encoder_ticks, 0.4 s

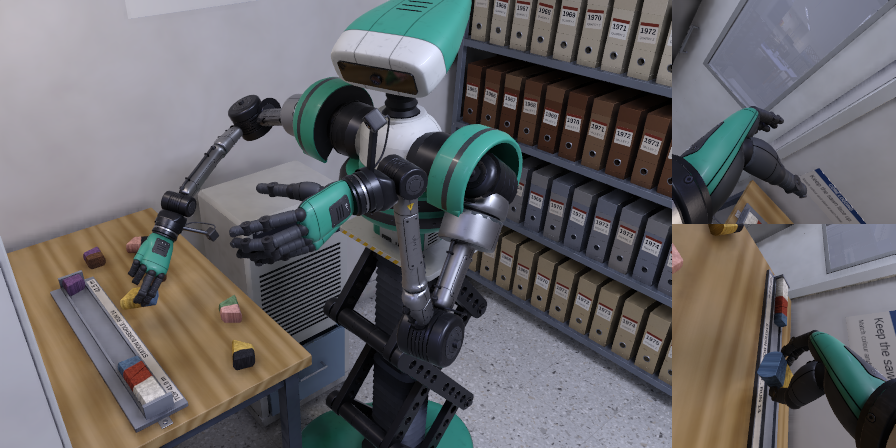R joints 7 79 -28 111 64 -21 -37, 489 -341 88, 51 -24 -83, 52 85 7, 41, tips 15 18 124, 24 74 125, 6 73 125, -10 42 56, -22 42 51. L joints 40 12 5 136 26 -90 93, 492 173 520, 62 -78 -12, -78 -63 8, 96, tips 15 12 123, 21 -106 124, 4 -106 125, -13 -107 122, -28 -104 102. Torso joints 324. Base. Camera 878 802 924, -56 -66 -51, -76 65 -1
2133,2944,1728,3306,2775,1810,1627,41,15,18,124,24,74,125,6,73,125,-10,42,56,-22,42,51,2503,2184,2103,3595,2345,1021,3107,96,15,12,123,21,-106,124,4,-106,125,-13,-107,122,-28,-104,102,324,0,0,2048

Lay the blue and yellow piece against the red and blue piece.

2150,2716,1795,3330,2352,1554,1953,26,17,42,119,22,61,123,6,62,121,-10,42,57,-21,42,51,2502,2184,2104,3595,2346,1022,3107,96,15,12,123,21,-106,124,4,-106,125,-13,-107,122,-28,-104,102,324,0,0,2048
